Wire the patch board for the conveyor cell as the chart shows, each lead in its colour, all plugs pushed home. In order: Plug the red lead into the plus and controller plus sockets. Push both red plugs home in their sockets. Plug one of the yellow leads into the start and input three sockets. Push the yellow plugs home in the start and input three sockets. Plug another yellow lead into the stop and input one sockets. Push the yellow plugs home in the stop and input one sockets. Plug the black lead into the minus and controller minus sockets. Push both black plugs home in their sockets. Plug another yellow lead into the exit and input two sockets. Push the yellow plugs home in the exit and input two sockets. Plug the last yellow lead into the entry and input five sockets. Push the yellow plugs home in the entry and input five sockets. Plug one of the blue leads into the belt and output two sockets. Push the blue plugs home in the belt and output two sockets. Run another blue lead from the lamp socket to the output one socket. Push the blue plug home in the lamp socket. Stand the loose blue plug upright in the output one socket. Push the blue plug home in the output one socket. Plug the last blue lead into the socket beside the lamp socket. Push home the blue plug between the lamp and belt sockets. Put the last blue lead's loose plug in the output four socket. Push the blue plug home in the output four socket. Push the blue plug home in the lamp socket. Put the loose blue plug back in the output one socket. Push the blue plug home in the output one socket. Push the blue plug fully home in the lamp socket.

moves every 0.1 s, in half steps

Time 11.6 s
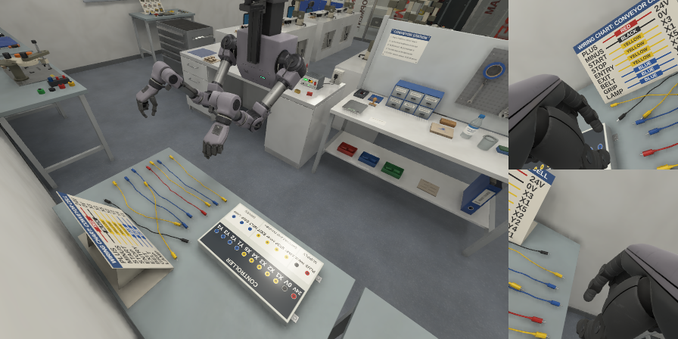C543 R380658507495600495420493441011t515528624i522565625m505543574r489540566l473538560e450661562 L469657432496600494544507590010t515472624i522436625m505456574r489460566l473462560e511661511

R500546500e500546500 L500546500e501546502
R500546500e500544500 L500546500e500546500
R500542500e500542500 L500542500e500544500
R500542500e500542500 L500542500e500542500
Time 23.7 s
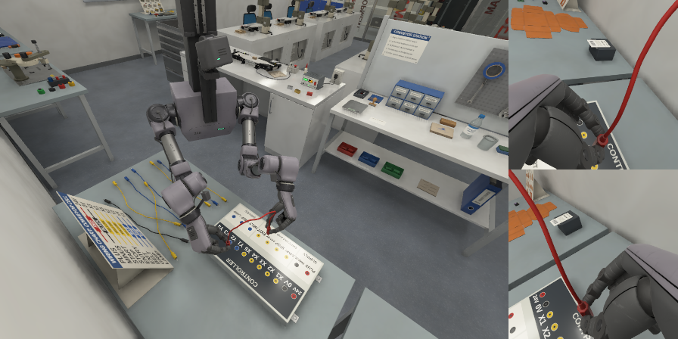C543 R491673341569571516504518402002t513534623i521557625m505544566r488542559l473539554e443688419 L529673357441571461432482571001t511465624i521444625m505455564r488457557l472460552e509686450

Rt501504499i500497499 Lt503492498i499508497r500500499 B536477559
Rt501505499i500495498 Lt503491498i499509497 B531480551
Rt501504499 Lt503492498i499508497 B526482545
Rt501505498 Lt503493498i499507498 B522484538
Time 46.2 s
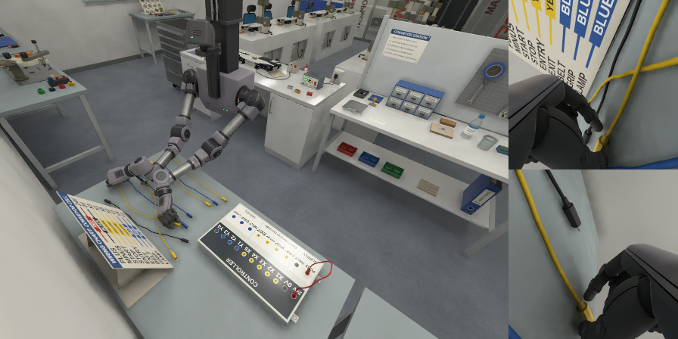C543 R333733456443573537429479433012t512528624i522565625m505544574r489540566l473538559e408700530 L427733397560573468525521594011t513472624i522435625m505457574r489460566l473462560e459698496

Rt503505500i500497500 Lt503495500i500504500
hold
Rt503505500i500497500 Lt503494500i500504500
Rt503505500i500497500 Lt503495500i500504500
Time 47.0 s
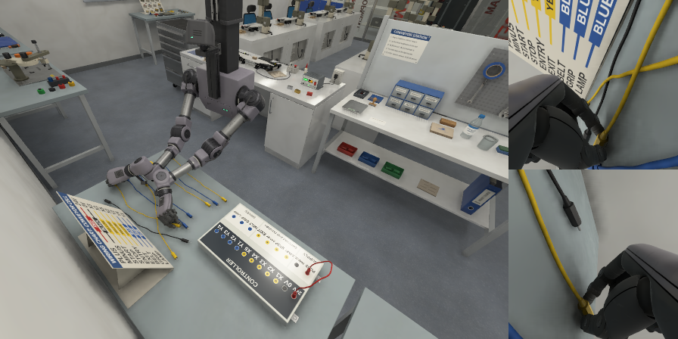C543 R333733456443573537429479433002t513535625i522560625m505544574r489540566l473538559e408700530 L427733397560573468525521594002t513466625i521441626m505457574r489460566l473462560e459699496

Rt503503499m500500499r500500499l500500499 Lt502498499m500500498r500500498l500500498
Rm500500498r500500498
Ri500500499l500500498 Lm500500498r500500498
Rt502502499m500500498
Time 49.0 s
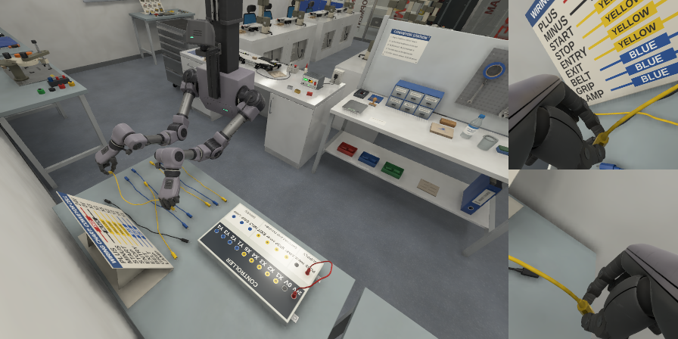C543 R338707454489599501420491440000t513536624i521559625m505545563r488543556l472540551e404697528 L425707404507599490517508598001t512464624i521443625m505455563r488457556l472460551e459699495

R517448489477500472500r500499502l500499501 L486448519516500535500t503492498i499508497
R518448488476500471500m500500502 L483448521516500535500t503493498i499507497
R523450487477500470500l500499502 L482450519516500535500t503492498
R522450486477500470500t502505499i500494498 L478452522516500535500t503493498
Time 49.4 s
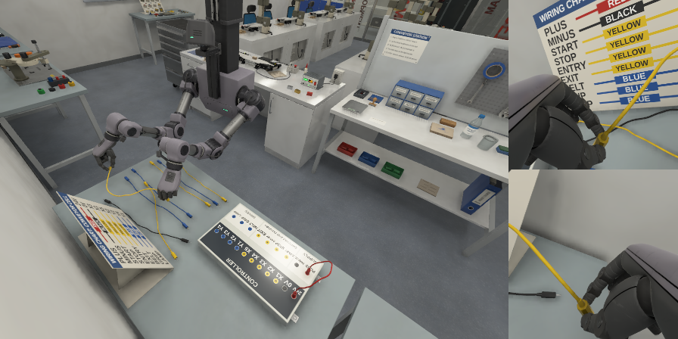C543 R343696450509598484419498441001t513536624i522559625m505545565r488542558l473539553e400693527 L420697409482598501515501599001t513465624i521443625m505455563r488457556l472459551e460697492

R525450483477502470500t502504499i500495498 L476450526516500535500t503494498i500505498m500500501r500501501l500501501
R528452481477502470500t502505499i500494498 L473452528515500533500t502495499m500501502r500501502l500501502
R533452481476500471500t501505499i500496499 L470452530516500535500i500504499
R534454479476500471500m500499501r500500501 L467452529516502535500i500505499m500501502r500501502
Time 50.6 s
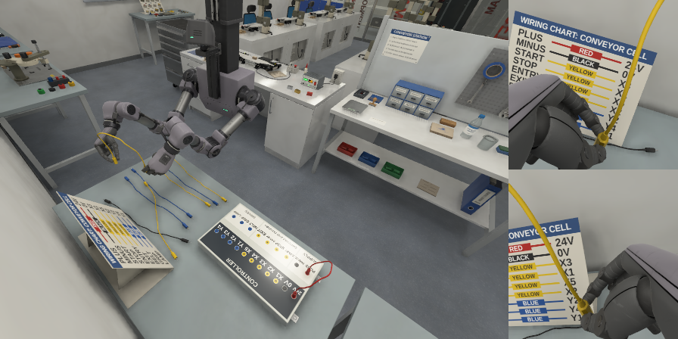C543 R361673438550571450421514440000t513536624i522559626m505544566r488542559l473539553e398689524 L401673425434571524519486597001t513465624i521442625m505456567r488459559l472460553e457694492

L500500500
hold
hold
R500500500
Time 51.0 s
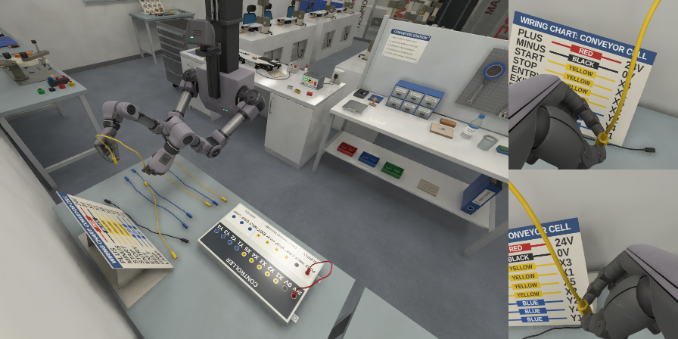C543 R361673438550571450421514440000t513536624i522559626m505544566r488542559l473539553e398689525 L401673425434571524519486597001t513465624i521442625m505456567r488459559l472460553e457694492

hold
hold
hold
hold
B501500504
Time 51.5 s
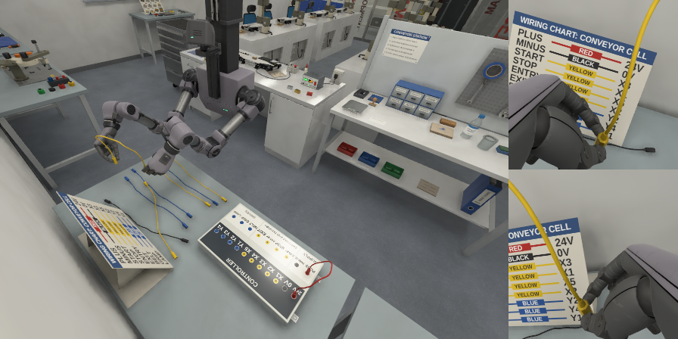C543 R361673438550571450421514440000t513536624i522559626m505544566r488542559l473539553e398689524 L401673425434571524519486597001t513465624i521442625m505456567r488459559l472460553e457694492

B505501513
B509502525
B513503537
B517504548
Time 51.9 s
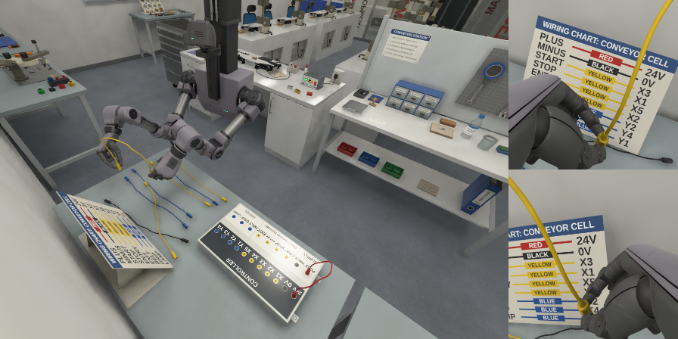C543 R371673426554571454426514434000t513536624i522559626m505544566r488542559l473539553e400689517 L412673416432571518512486598001t513465624i521442625m505456567r488459559l472460553e462694488

B520505557
B523506565
B525507571
B527507577
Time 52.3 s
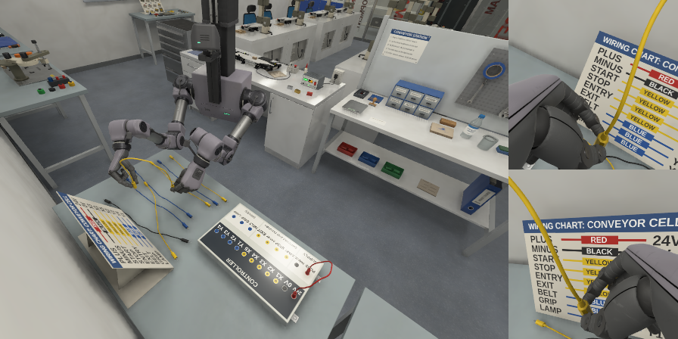C543 R398673400562571465440514421000t513536624i522559626m505544566r488542559l473539553e409689496 L441673398430571505493486599001t513465624i521442625m505456567r488459559l472460553e475694479

B529508582
B529508585
B529508583
B528508582
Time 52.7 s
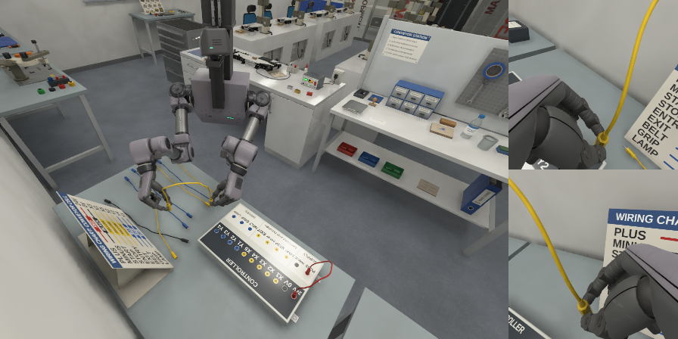C543 R440673375568571481460514409000t513536624i522559626m505544566r488542559l473539553e426689471 L481673383430571488470486594001t513465624i521442625m505456567r488459559l472460553e495694470

Lt501493498i499506498r500500499 B528508578
Lt501492498i499507498m500500499r500499499l500500499 B526507575
Lt502490497i500508497m500499498r500499498 B524506568
Li499509497m500500497r500499498l500500498 B521505562
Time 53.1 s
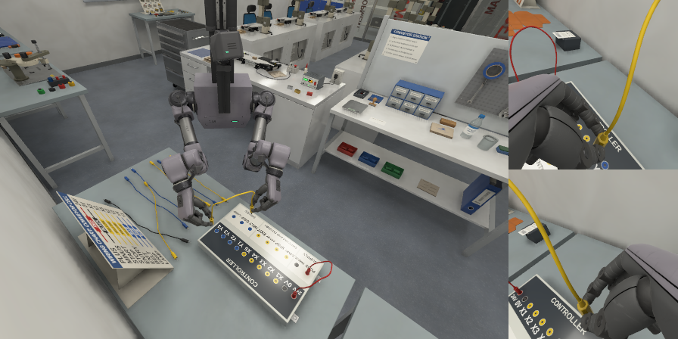C543 R479673362571571496480514403000t513536624i522559626m505544566r488542559l473539553e447689453 L518673379434571474451486586000t512464624i521443625m505456565r488458558l472460553e514694467

Lt503489496i499511496m500499498 B518504552
Lm500500498r500499498l500499499 B515504543
B512503532
Lm500500499 B507502520
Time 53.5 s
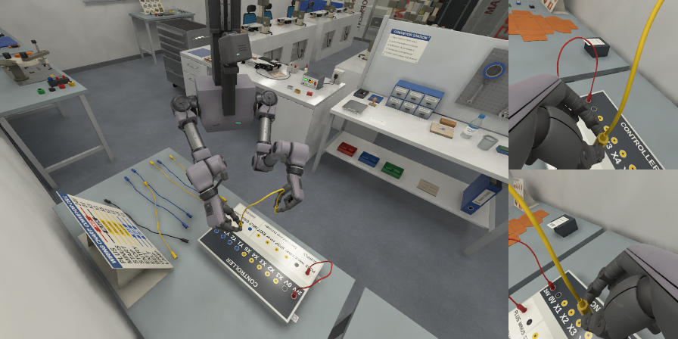C543 R500673359571571503490514401000t513536624i522559626m505544566r488542559l473539553e461689445 L537673380438571467442486580000t512464624i521443625m505455563r488457556l472460551e526694466

hold
Lt503491498i499509497
Lt503494499i500506498
Lt503496500i500504499m500500502r500501502l500501501
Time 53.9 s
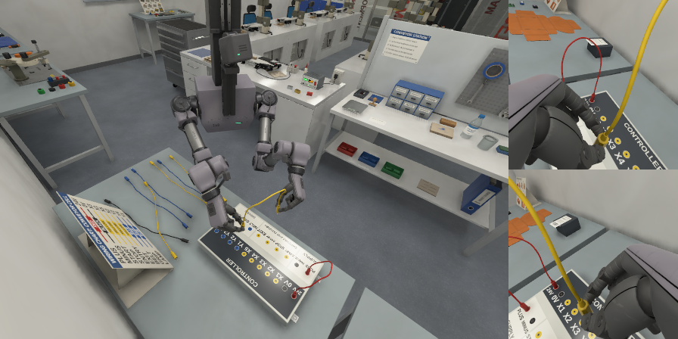C543 R502673359571571504492514401000t513536624i522559626m505544566r488542559l473539553e462689444 L539673380438571466441486579001t512465624i521443625m505455563r488457556l472460551e527694467

Lt503495499m500500503
Lr500501503l500501502
Lm500501502r500501502
hold
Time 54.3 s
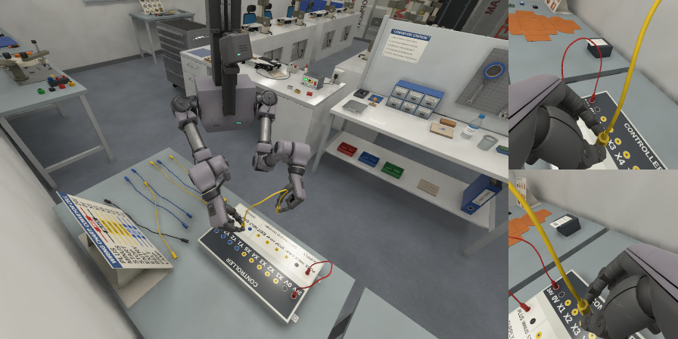C543 R503673359571571504492514401000t513536624i522559626m505544566r488542559l473539553e462689444 L539673380438571466441486579001t513465624i521442626m505456566r488458559l472461553e527694467

hold
hold
hold
hold
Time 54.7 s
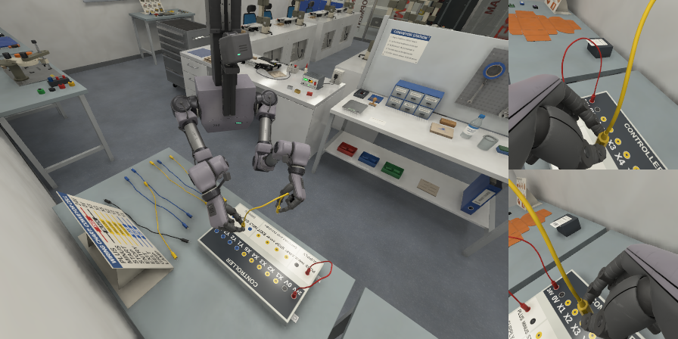C543 R503673359571571504492514401000t513536624i522559626m505544566r488542559l473539553e462689444 L539673380438571466441486579001t513465624i521442626m505456566r488458559l472461553e527694467

R510520493 L507520488500496500500
R520542484499502498500t501505498i500494497 L517542474500488500500t501494498i500507498
R537566473498502497500t501506498i500493497m500501499r500500499 L527564458500478500500t501493497i499508497m500499499r500500499
R549574465497502495500t501507498l500500499 L534574446499470498500t501491497i499509496m500499498r500499498l500500499
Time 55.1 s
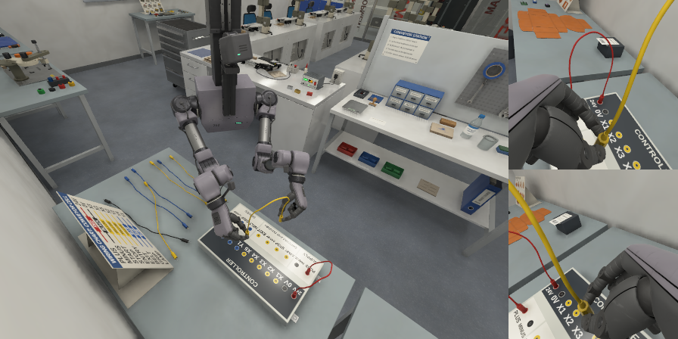C543 R508683355572570503491513401000t512536624i521558625m505544566r488542559l473539553e463691446 L543682374442571460433486573001t512465624i521443625m505456566r488458558l472461553e527696468

R553580460497504495500t502509498i500492498m500501498r500500498l500501498 L535582438499466498500t502489497i499510496l500499498
R553584460497504495500t502510497i499491497m500500498r500501498 L534582436499466498500t503487496i499511496m500500498r500499498
R547592466497504495500t502511496i499489496m500500498 L529590442499468498500t504486496i499512496
R537592473497504495500t503512496i499488495 L524592453497472499500t504485495i499514494l500500499
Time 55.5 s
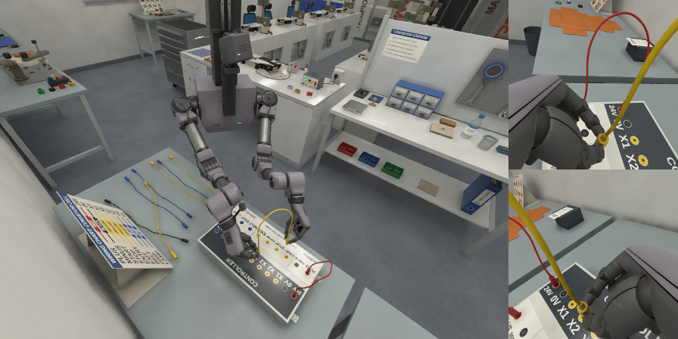C543 R518700347574567501490512401000t511538624i521558625m505545563r488543556l472540551e465691447 L550700361453571448418486556000t511464624i521443625m505455563r488457556l472460551e526697469

R523584484t504513496i499487495 L513584472497482499500
R512570492 L507570488
R503548498i499487495r500500499l500500499 L503548498500496500500
R499534498t504509498i499491497m500500499 L502536499t505490497i500509497m500499499
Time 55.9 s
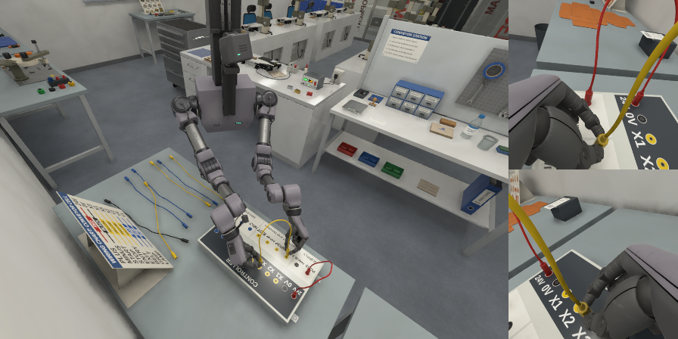C543 R521713346575567500489511401000t511538624i521557625m505545563r488543556l472540551e465693448 L552713358456571445415486551000t511464624i521444625m505455563r488457556l472460551e526700471

R499516498t504505499i500495498 L502518499t505494499i500505499
Rm500500501r500500501l500500501 L500506500i500505498m500500501
Lr500500501l500500501
Lt502494498
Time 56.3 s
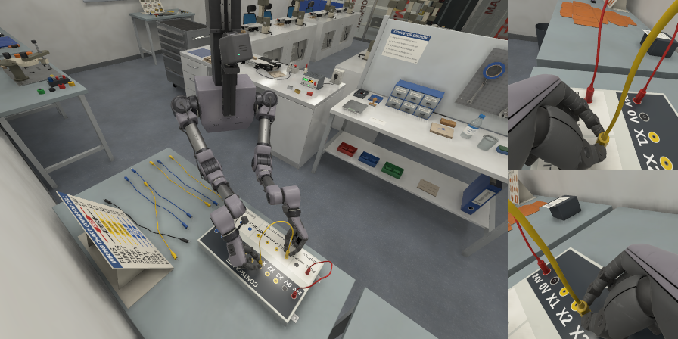C543 R520715346575567499489511401000t512537624i521558625m505545564r488543556l472540552e464693448 L552714358456571445415487551001t513465624i521443625m505455564r488457557l472460551e526701472

hold
hold
hold
hold
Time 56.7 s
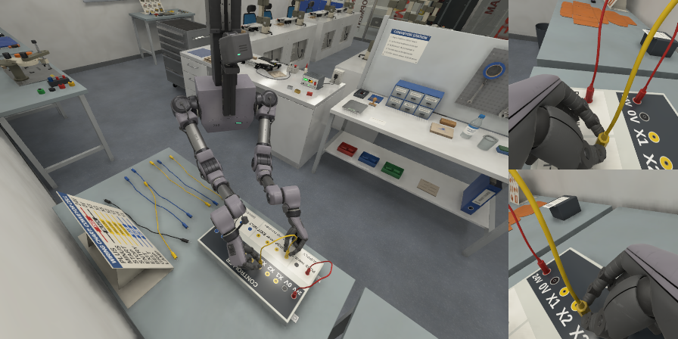C543 R520715346575567499489511401000t513537624i521558625m505545564r488543557l472540552e464693448 L552714358456571445415487551001t513465624i521443625m505455564r488457557l472460552e526701472

hold
R502500499505500504500
R502500499510500508500
R501498497512500511500
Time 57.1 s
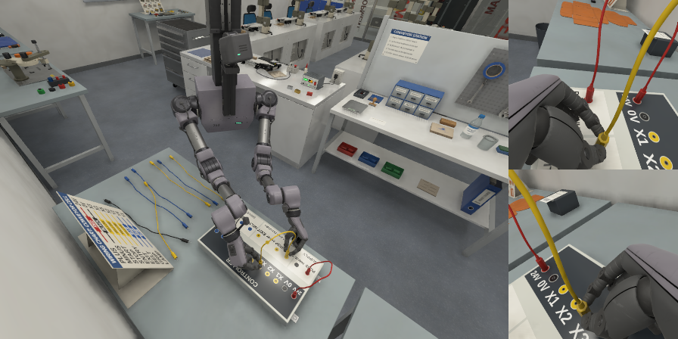C543 R521715346573569502489514402000t513537624i521558625m505545564r488543557l472540552e465691447 L552714358456571445415487551001t513465624i521443625m505455564r488457557l472460552e526701472

R501500497512500511500 L501500502
L501502502
R500504500504500502500 L501504502
R498504501 L500506500
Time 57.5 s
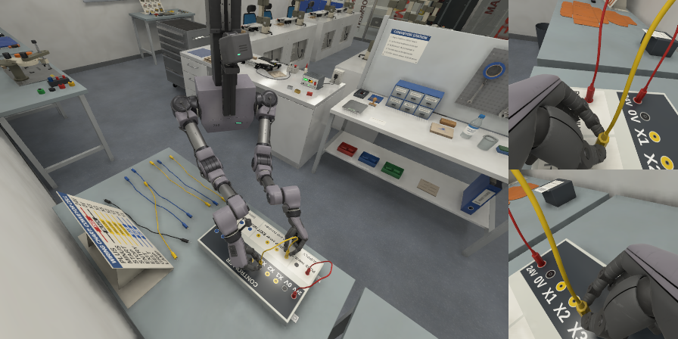C543 R520715346569572506488520403000t513537624i521558625m505545564r488543557l472540552e465687445 L552715358456571445415487551001t513465624i521443625m505455564r488457557l472460552e526701472

R499504498 L500506500
R499508498 L500506500
R500508500 L500508500
hold
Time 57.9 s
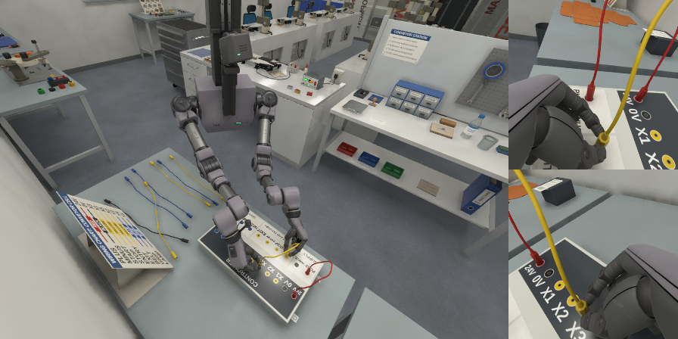C543 R520716345569572506488520403000t513536624i521558625m505545564r488543557l472540552e465687444 L552716358456571445415487551001t513465624i521443625m505455564r488457557l472460552e526701472

Lt501493498
Rt500508498i499493498
Rt500510497i499491497 Lt501492498
Rt501511496i499490496m500500499l500500499 Lt501491497i499508497
